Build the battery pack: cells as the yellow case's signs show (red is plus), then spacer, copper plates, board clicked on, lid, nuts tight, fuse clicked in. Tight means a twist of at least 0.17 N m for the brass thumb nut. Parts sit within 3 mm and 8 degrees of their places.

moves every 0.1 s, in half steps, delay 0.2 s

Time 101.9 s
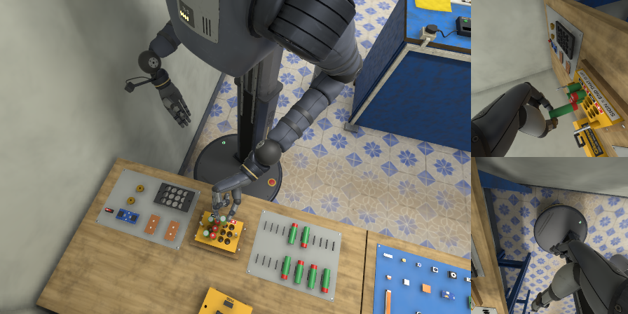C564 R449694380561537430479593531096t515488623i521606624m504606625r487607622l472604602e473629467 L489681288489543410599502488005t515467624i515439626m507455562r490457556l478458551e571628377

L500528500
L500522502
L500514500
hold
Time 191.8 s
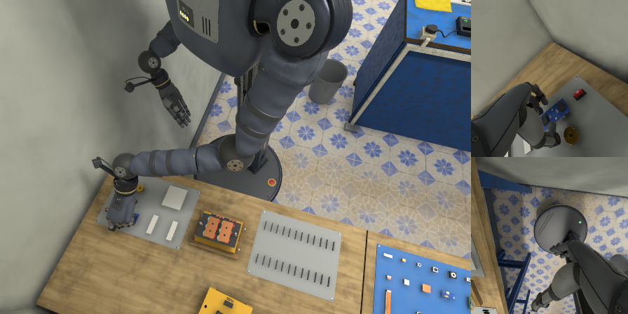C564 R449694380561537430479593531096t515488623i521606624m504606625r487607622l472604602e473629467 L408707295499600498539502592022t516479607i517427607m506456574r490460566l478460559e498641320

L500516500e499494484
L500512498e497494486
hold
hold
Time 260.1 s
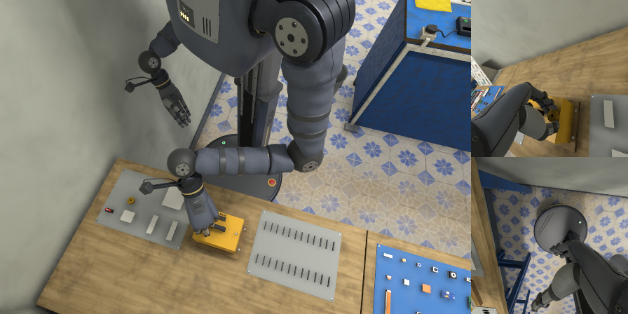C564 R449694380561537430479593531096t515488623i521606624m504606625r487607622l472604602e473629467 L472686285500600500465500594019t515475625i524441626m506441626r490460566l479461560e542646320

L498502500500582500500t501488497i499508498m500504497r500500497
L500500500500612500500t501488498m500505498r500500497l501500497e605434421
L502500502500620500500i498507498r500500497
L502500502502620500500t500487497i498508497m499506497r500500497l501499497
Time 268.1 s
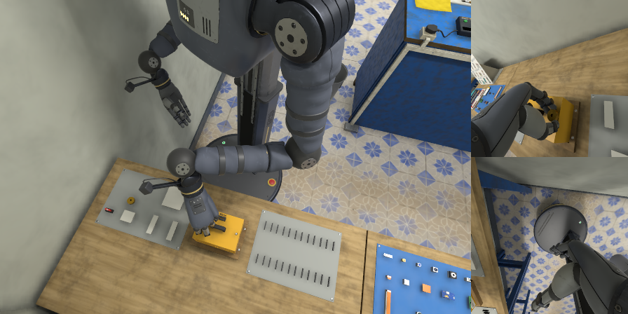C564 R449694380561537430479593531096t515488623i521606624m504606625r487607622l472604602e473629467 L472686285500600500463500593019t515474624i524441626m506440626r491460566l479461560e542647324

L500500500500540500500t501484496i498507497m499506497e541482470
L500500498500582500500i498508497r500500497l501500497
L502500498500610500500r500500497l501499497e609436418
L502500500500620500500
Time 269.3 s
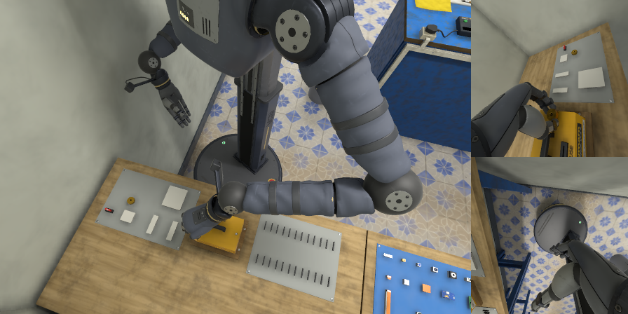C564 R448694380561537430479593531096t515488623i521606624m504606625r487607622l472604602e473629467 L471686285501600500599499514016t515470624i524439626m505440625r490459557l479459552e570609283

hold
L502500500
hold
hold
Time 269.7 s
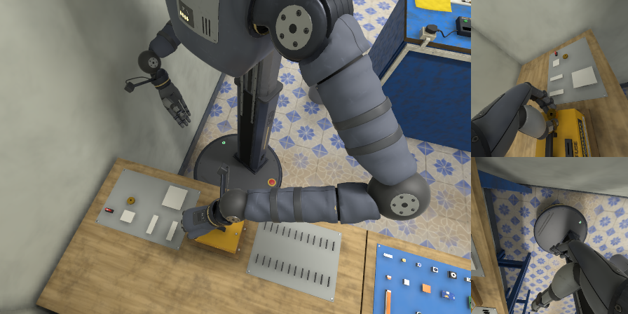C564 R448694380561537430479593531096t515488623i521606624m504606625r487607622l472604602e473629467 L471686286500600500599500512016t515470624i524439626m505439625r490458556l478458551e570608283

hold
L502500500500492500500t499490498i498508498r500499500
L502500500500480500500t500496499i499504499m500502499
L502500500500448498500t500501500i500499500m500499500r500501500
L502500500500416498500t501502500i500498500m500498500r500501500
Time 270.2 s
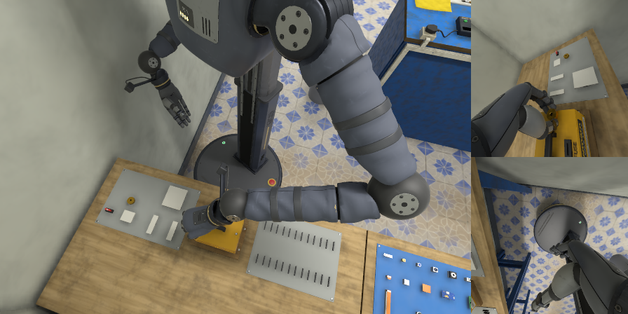C564 R448694380562537430479593531096t515488623i521606624m504606625r487607622l472604602e473629467 L471686286500600500598500518016t514470624i524439626m506439625r490458556l478458551e570609284

L502500498498394500500t501503500i500497500m500498500
L501500496498382500500t501504500i500496500m500497500
L500500498498376500500t500503500i500494499m500495500r500501502l501502502e434610604
L498500498498376498500t500501500i500496499r500501506l501502505
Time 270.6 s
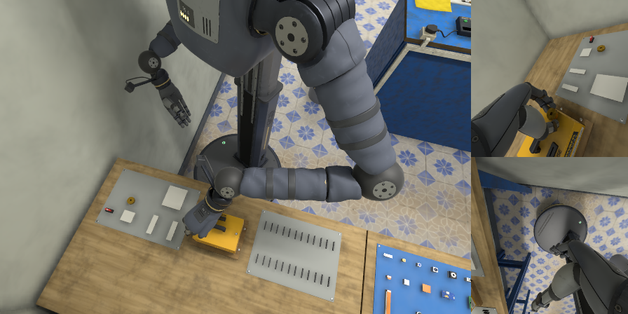C564 R449694380561537430479593531096t515488623i521606624m504606625r487607622l472604602e473629467 L472686285500600501564499577023t515474624i524435626m506436626r490459556l478459551e568627301

L498500498498376498500r500500505l500501504
L500498500500374498500m501499500r500500503l500501503e374568587
L500498502500406498500r500500502l500500502
L498500502498454498500r500500502
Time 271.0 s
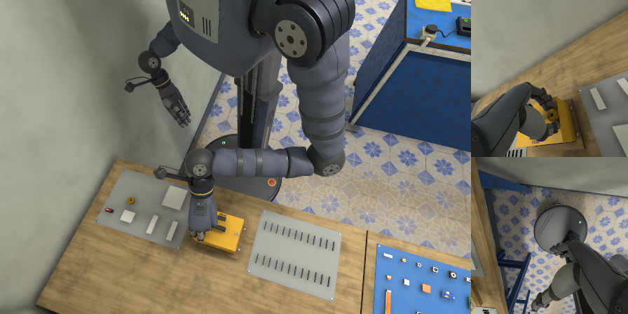C564 R449694380561537430479593531096t515488623i521606624m504606625r487607622l472604602e473629467 L472686285500600501480499598029t515475624i524431625m506431626r490459561l478461555e547645321

Lr500500502l501500502
L502500500r500500502
Lm500501499r500500503l501500503
Lt500496500i499504500m500506499l500500502
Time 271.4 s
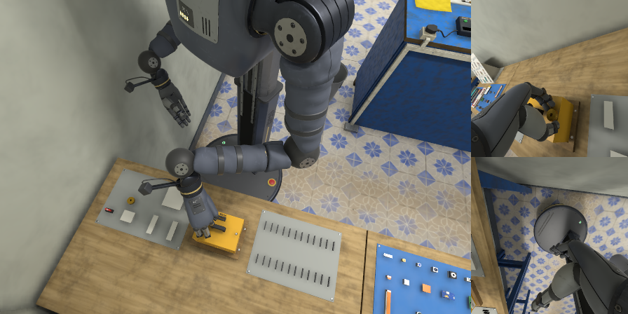C564 R449694380561537430479593531096t515488623i521606624m504606625r487607622l472604602e473629467 L472686285500600500461500592029t515475624i524431625m507431626r490459564l479461558e541647324

L500500500500502500500m500505500
Lt500496500i500504500m500504500
L502500500502502500500t500502500i500504500m500504500
L502500498502504500500t500502500i500504500m500504500
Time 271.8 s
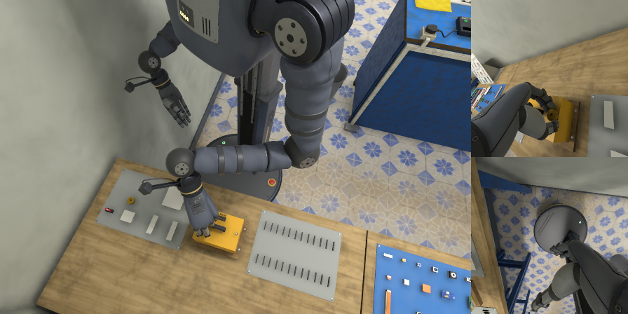C564 R448694380561537430479593531096t515488623i521606624m504606625r487607622l472604602e473629467 L471686285500600500462500592022t515472624i524435625m506436625r490459566l478461560e541647324

L500500498500504500500i500504500m500504500
L500500500500506500500i500504500m500505500
L500500502500510500500i500504500m499500500
L498500500500538500500t500497500i499500500m500501500
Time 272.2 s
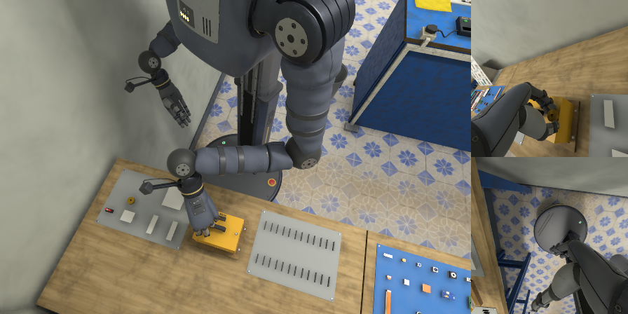C564 R449694380561537430479593531096t515488623i521606624m504606625r487607622l472604602e473629467 L472686285500600500465500594020t515475624i524439625m507440625r490459566l478461560e542647324

L498500500500578500500t500492498i499502499m500503498r500500499l500500499e582464448
L500500500500606502500t501487497i499505498m500506497r500500497l501500497
L502500500500616502500
L502500500500616500500t500488497i499506498m500506498r500500497l501499497e591406403
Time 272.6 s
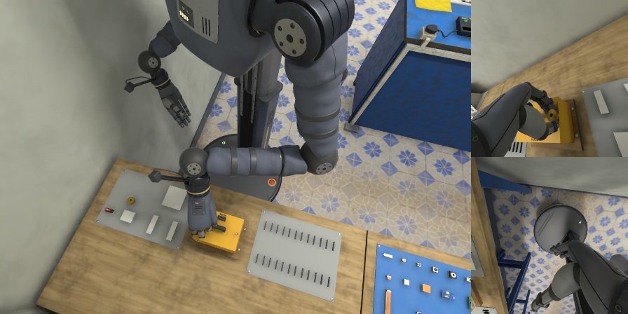C564 R449694380562537430479593531096t515488623i521606624m504606625r487607622l472604602e472629467 L471686285501600500513500599017t516472624i523440625m506441625r490459565l479461558e556640314

L500500502502616500500t499487497i499507498r500500497
L500500502502614500500r500500497l501500498
L502500502502610502500t498488497m499507497r500500497l500500498
L504500499502586502500
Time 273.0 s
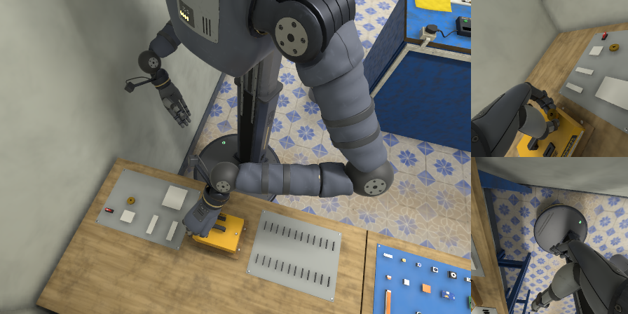C564 R449694380561537430479593531096t515488623i521606624m504606625r487607622l472604602e473629467 L471686286501600500583499556016t516471624i524439625m507440625r490459561l479460555e570620294

L503498495502544502500t499489497r500499497l500500498
hold
Lr500499498l500499498
L502500498500500500500
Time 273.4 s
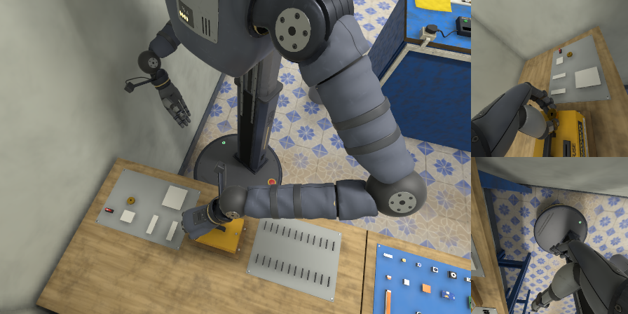C564 R448694380561537430479593531096t515488623i521606624m504606625r487607622l472604602e473629467 L471686286500600500598500519016t517470624i524439626m506440625r490459558l479460553e570610285

hold
Lt498490497r499499499l500499499
L502500500500496500500t499494498i499505498m500504498r500499499
L502500500500488500500t500499500i500501500m500501500r500500501l500501500
L502500500500466498500t500501500i500499500m500499500r500501501l500501501
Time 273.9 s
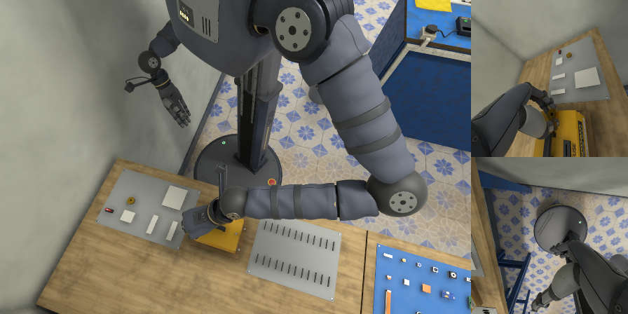C564 R448694380561537430479593531096t515488623i521606624m504606625r487607622l472604602e473629467 L471686286500600500598500520016t517471624i524438626m506440625r490458556l478459551e570610285

L500500500500428498500t500503500i500497500m500498500
L500500500498398500500t500504500i500496500m500497500e487592580
L500500498498386500500t500505500i500494500m500493500r500500502l501500501
L500500498498382500500t499502500i500496500m500493499r500501504l501502503
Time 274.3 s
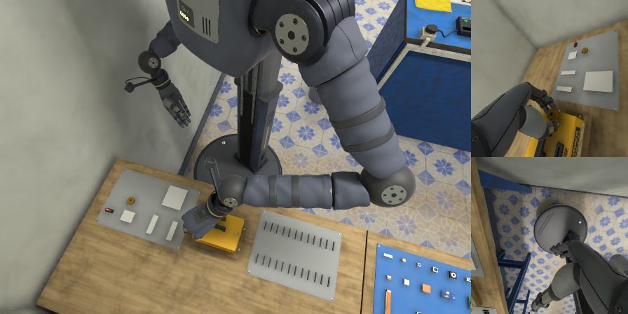C564 R449694380561537430479593531096t515488623i521606624m504606625r487607622l472604602e473629467 L472686286500600500573500568024t516474624i524434626m506436626r490459557l478460552e570621295

L500500498500382498500t499500500m500495499l501501505e417596599
L500500498500384498500m500499499
L498500498498384498500m500501500r500500502l500500502
L498500500498402498500r500500502l500500502e396548565
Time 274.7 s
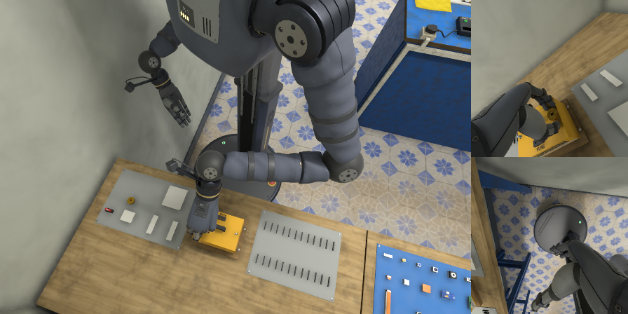C564 R449694380561537430479593531096t515488623i521606624m504606625r487607622l472604602e472629467 L472686285499600501509499600030t516475624i524431626m506431625r490460561l479461556e555641315

L498498502500440498500r500500502
L500500500500474498500r500500502l501500502
L502500500r500500502
L502500500500498500500r500500502
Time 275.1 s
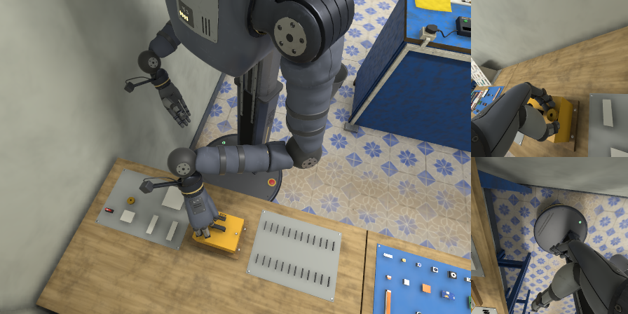C564 R448694380561537430479593531096t515488623i521606624m504606625r487607622l472604602e473629467 L471686286500600500462500592029t516475624i524431626m506432625r490460564l479461559e541647324

hold
hold
hold
Lt499497500i500505499m501503500
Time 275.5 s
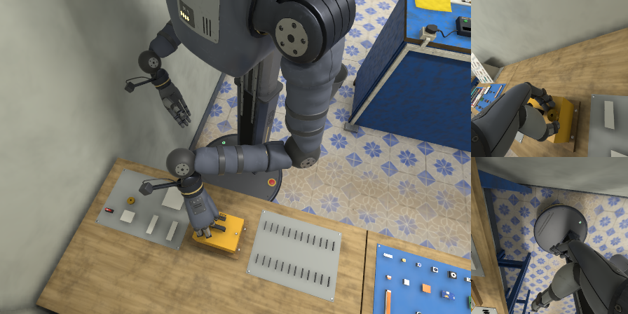C564 R449694380561537430479593531096t515488623i521606624m504606625r487607622l472604602e473629467 L472686285500600500461500592029t516475624i524431626m506432625r490460566l479461559e541647324

L500500502500502500500t499489500i500512499m501511500
Lt500489500m500511500
L500500500500504500500t500502500i499505500m500505500
Lt501492497i498503499m499503498
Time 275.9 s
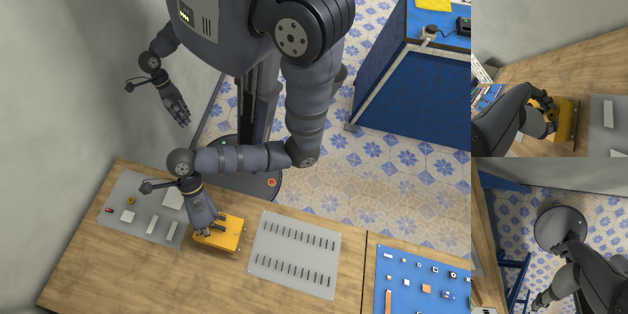C564 R449694380561537430479593531096t515488623i521606624m504606625r487607622l472604602e473629467 L471686286500600500462500592017t515471625i525439626m507439626r490460566l479461559e541647324

L500502500500504500500t502477492i498509496m499509495r500500498l500500498
L500500500500508500500t504464484i497515493m499514492r500500497
L500498500500514500500t504463483i497517493m499516492r500500497l501500497
L500498500500532500500i497518493r500500497
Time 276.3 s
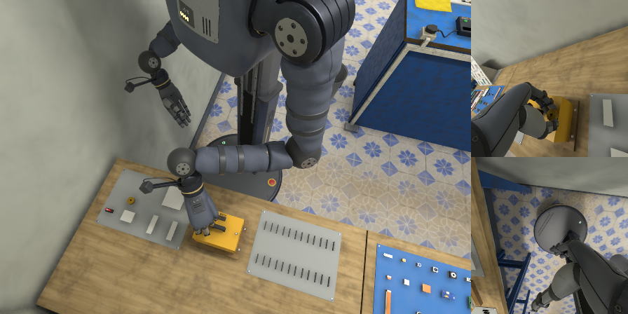C564 R449694380561537430479593531096t515488623i521606624m504606625r487607622l472604602e473629467 L471686286500600500467500594014t515469624i524439625m506440625r490460563l479461558e542647324

L502498498500550500500r500500497l501499497
L502498498500560500500r500500497e563470455
L502498500500562500500r500500497l500500498
L502498498500562500500t501465483i496519492r500499497l500500498
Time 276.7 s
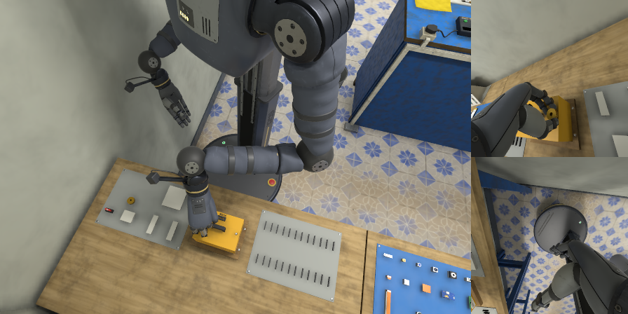C564 R449694380561537430479593531096t515488623i521606624m504606625r487607622l472604602e473629467 L471686286500600500496500600013t517469624i525439625m504441624r490460560l479460554e551643318

L502498498500558500500
L502498500500538502500
Lt497467485r499499499l500499499
hold
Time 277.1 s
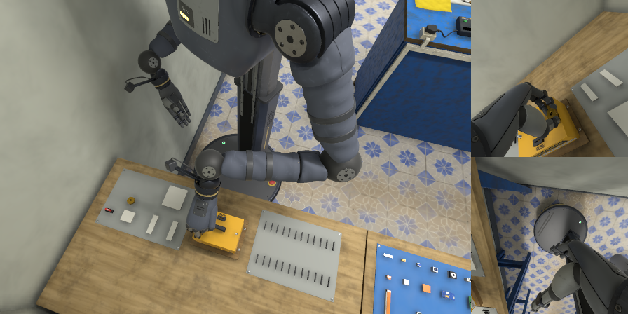C564 R449694380561537430479593531096t515488623i521606624m504606625r487607622l472604602e473629467 L471686286500600500534500594012t519467623i525439625m504441624r491459557l479460553e561636310

hold
L502498498500520500500t496467484r500499499l500499499
L502498498500536500500
L502498498500528500500
